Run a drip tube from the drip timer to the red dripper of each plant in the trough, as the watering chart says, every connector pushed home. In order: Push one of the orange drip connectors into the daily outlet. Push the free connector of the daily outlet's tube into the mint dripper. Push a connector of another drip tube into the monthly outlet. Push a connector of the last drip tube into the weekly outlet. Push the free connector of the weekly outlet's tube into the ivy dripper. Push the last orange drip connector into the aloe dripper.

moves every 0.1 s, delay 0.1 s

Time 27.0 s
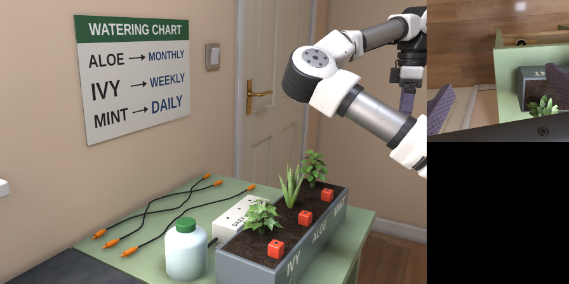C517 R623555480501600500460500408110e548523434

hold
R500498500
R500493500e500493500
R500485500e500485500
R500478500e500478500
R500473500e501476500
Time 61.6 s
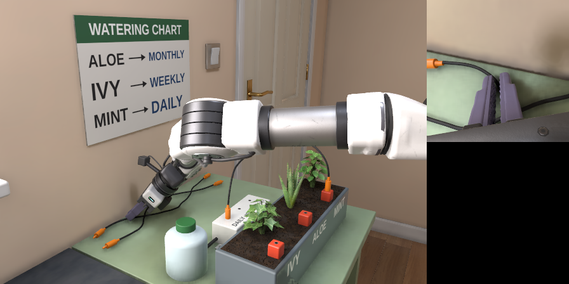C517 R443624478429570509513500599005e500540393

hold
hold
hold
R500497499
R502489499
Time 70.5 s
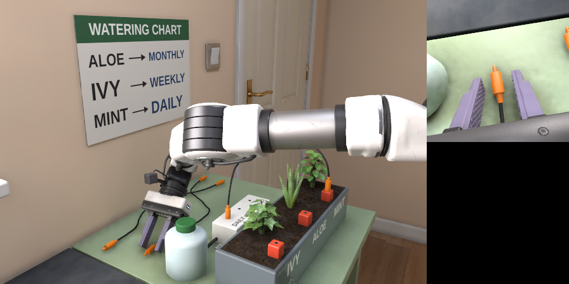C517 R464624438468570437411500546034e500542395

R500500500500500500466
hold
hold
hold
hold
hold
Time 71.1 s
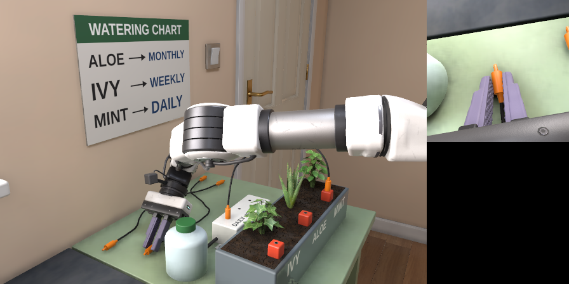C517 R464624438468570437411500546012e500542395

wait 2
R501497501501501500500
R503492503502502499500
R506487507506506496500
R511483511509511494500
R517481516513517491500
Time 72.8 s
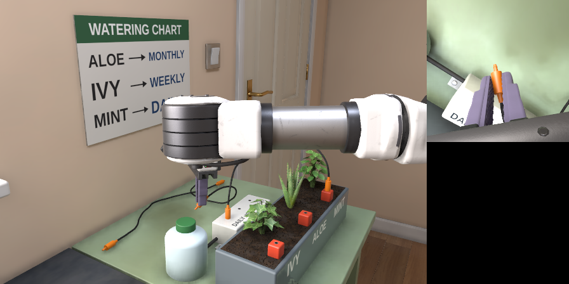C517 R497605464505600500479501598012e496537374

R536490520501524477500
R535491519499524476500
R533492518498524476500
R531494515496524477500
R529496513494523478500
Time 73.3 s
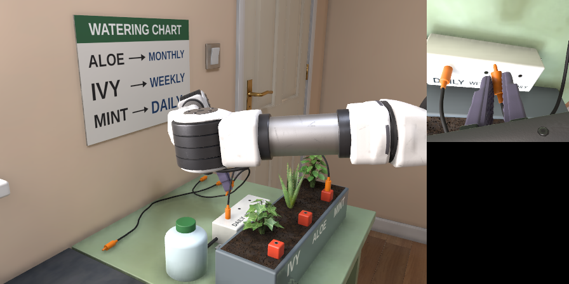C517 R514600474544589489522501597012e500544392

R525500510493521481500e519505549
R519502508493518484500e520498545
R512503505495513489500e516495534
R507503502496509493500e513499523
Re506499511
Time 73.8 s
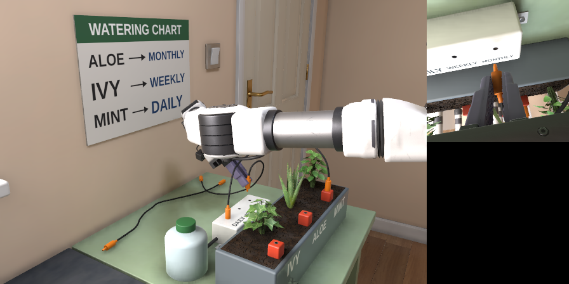C517 R525601478560572464552500586012e508545412

R501501500
R499500500500500500500
hold
hold
R501506500500500499500
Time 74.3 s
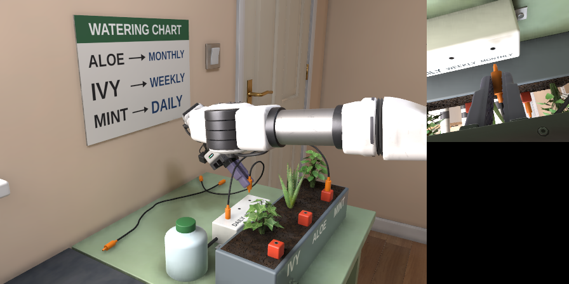C517 R525601478560570462554500584012e509544413

R502511500e502504501
R502513500500500499500e502502502
R501510500e501498502
R500509500e501499502
R499508501
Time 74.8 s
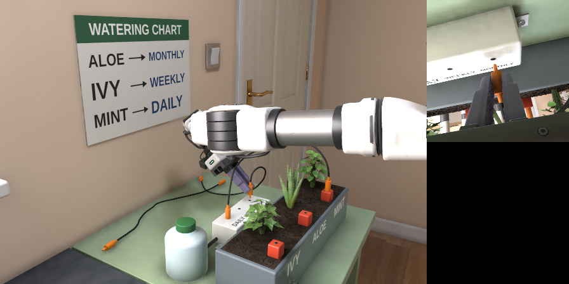C517 R526606478561569462554500584012e510545414

R500509501
R500511500501500500500
R500513500502499501500
R500513500
R501512501
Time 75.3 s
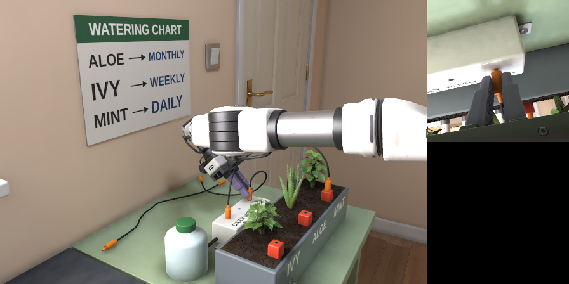C517 R525609478561570462553499585012e510547415

hold
R500505501500500501500
R500501501
R500500501
R500499501501500500500
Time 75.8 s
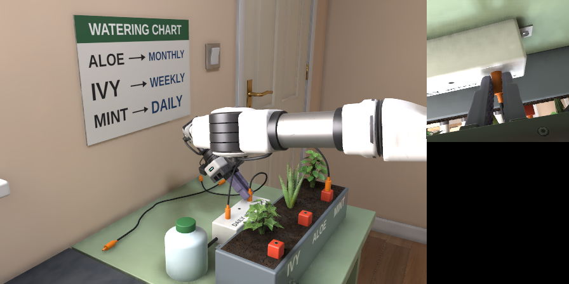C517 R525610478561569462554500584012e510547415

hold
hold
R500499501500500500516
hold
hold
hold
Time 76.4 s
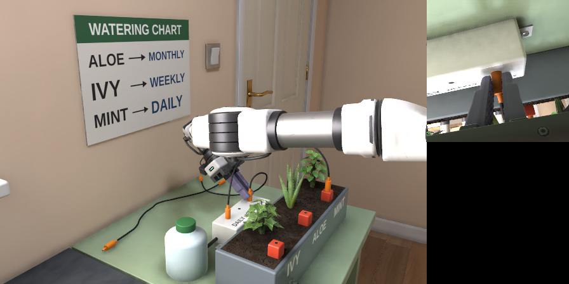C517 R525610478561569461554500584022e511547415

hold
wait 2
R498496501
R494491504
R488484508501501501500
R484480513502502502500
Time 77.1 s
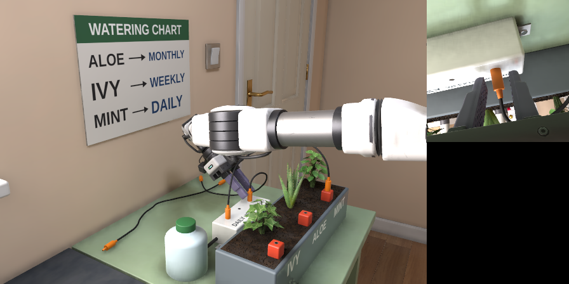C517 R524607479561570462554499584028e511545417

R481480519505506506500
R480483524509510511503
R482491528513515516500
R484499532517519519506
R486505536521521520500
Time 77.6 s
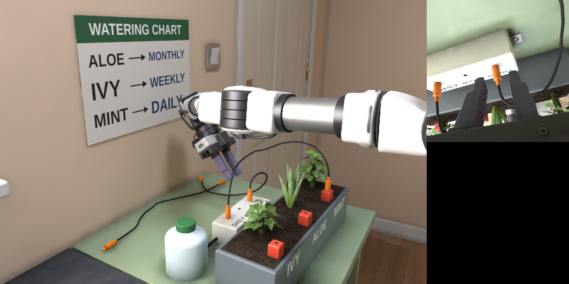C517 R514599491541584465568498574034e518536426

R488508538523521520500
R489510539525521518500
R490511540526521516500
R492511540527521513500
R494511540528521511500
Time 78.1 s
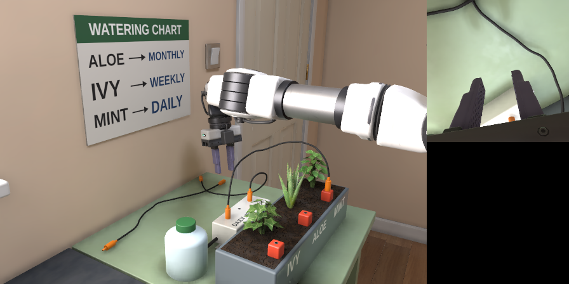C517 R508603510503600496591499543034e515531423

R495512540529521509500
R497513539530521507500
R498514537531521504500
R500515535530521502500
R501515529528519500500
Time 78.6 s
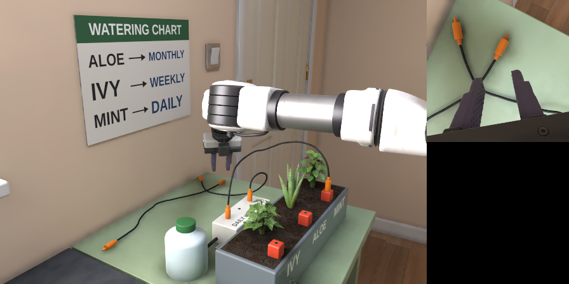C517 R506609530498589545600499505034e509541414

R502514523524516499500
R501511515517511498500
R501508509511507499500
R500504504506503499500
hold
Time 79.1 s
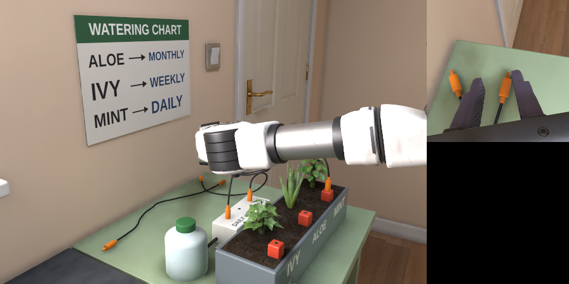C517 R507615539512572569599500483034e510555410

hold
R501501500500500500500
hold
R500500500
R500503499
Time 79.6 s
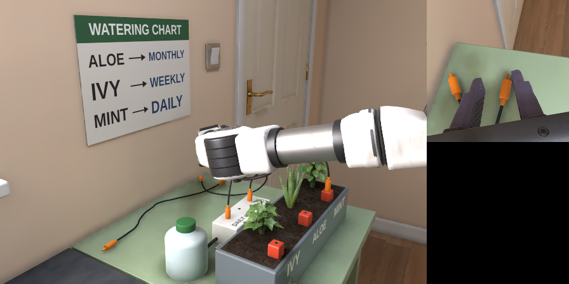C517 R507615539512571570599500483034e510555410

R501510499
R502516499
R502517500
R501514500
R501511500
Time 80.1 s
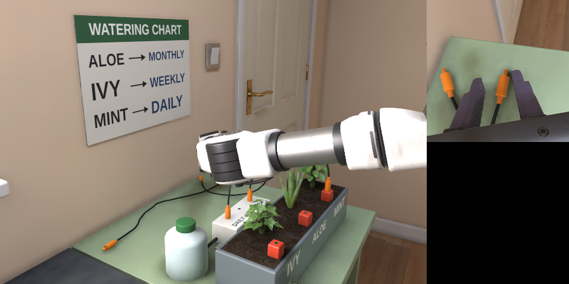C517 R507621539512571570599500483034e511559410

R500507500
R500505500
R500503500
R500502500
hold
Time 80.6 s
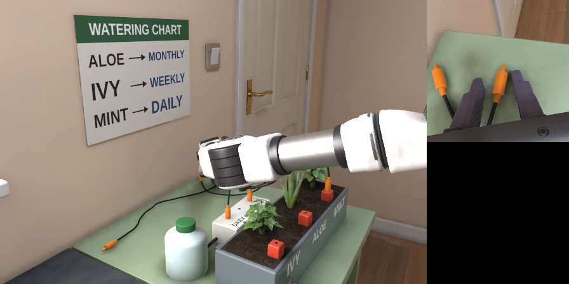C517 R507624539512571570599500483034e512560411

R500501500500500500466
hold
hold
hold
hold
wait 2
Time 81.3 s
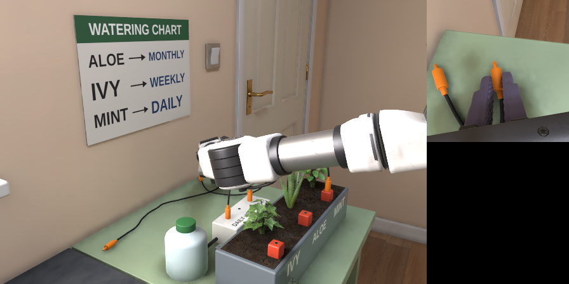C517 R507624539512571570599500483012e512560410

hold
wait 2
R501496500
R501489499499500500500
R500476496497498501500
R499464491494496501500
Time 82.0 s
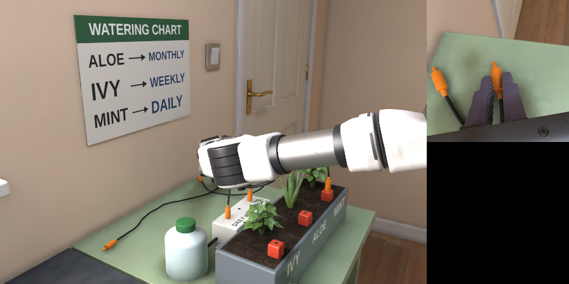C517 R508622538512571569599500483012e510557410

R500455483489492501500
R500452475484488501500
R501456465478484500500
R501462457474482499500
R502471452472480497500
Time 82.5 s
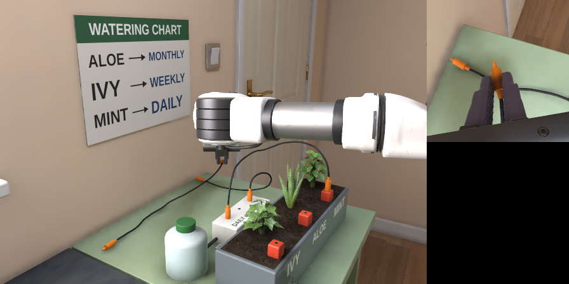C517 R508601529501584554600499500012e505536408

R503478450471480495500
R505486448470479493500
R506490447471479491500
R508495447472479489500
R509498448473480487500
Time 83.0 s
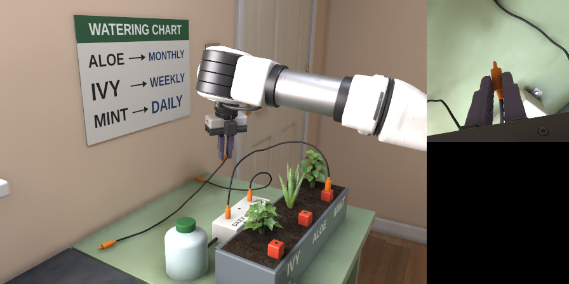C517 R509591503498600507593499536012e507520409

R509502450474480484500
R510505452475479482500
R510509455477479481500
R510513459479480480500
R509516467482482481500
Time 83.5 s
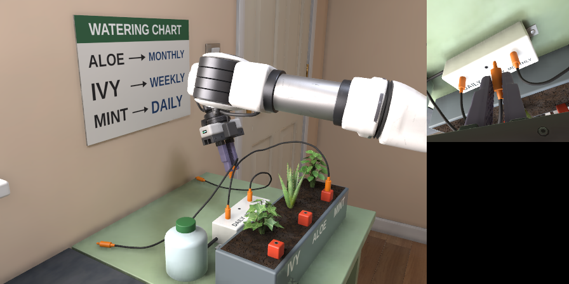C517 R514593476534588467571499571012e504527405

R508517475485484483500
R506514484490489488500
R503510491494493492500
R501505496
hold
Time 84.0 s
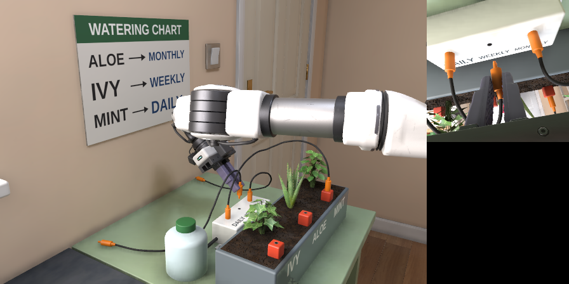C517 R517600466560570462554500584012e503537403

hold
hold
hold
R500506500500500499500
R499511500
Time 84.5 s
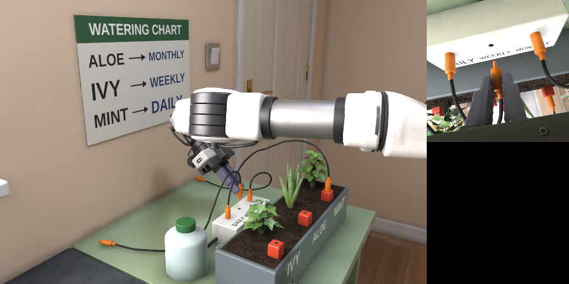C517 R518600466560570462554500584012e503537402

R499513500
R499511501
R500509500
R500508500
R500509500
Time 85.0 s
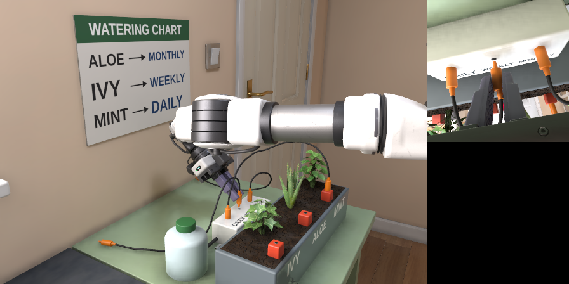C517 R517606466561570462554500584012e503540404

R501511500
R501512500
R501513500501500501500
R501512500
hold
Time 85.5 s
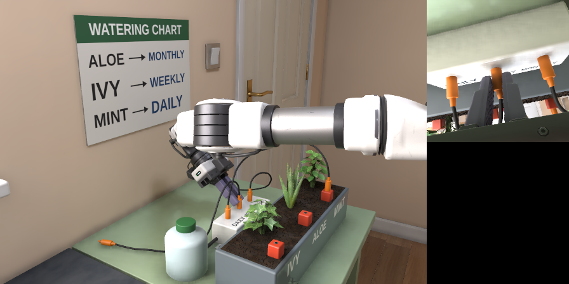C517 R517609466561570462554499584012e504542404

R500504500500500501500
R500501500
R500500500500500500500
R500499501
hold
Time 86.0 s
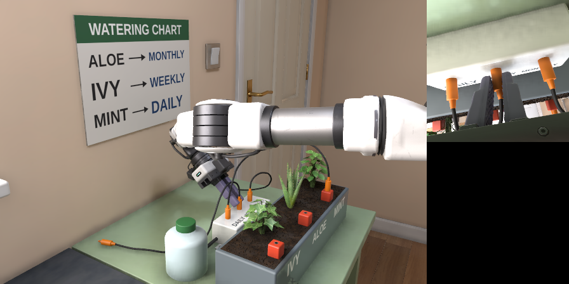C517 R517609466561569461554500584012e504542404

hold
R500498500500500500516
hold
hold
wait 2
R500501501
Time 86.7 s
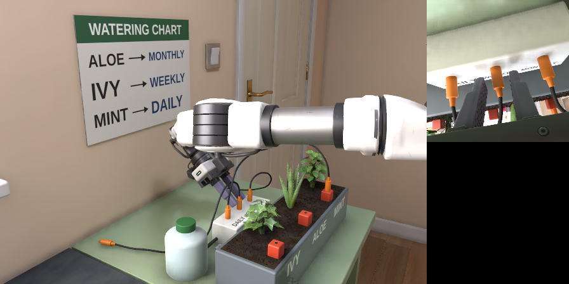C517 R517608466561570461554500584028e504542404

R499499501
R496495502
R490488505
R484481508501499502500
R475479507504498506500
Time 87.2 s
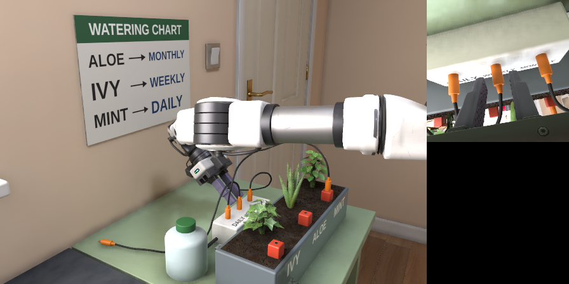C517 R514605467561570462554500584028e505539406

R466481504507497511500
R455488498510495518503
R448497491513493524500
R443505485515491529506
R441509482515491531500
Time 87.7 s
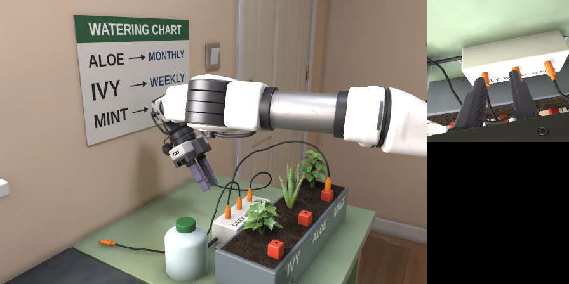C517 R493599466540589479546500589028e499527392

R440512480514491532500
R439514479513491532500
R439514478513491533500
R441514478512491533500
R445515478510491533500
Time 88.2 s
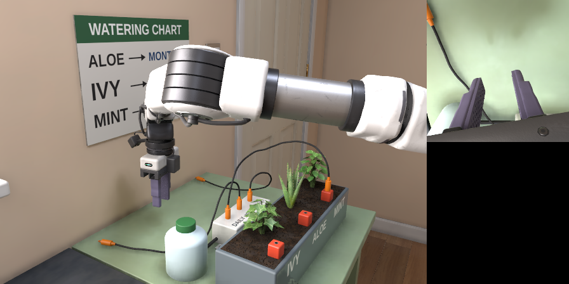C517 R462605456485599504531501595034e497517370

R449516479508491532500
R456517482507492530500
R464516485506493526500
R474514489505494521500
R483511493503496514500
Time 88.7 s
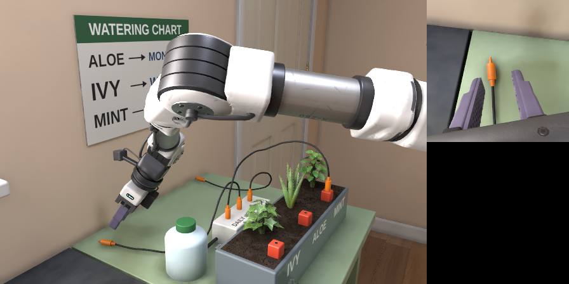C517 R440613446438578511518500598034e496519366

R492506497502497509500
R497503499
hold
hold
hold
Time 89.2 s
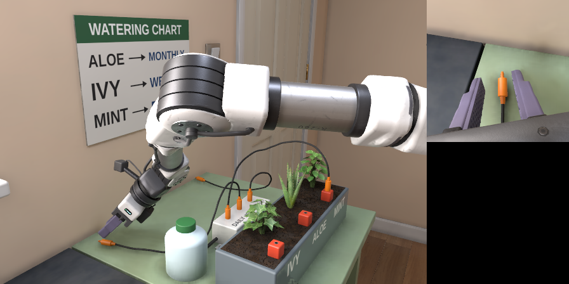C517 R436615445430571510514500599034e496522366

R499506500
R499513500499500500500
R499517500e499510507
R499515500e499509507
R500511500
R500508500
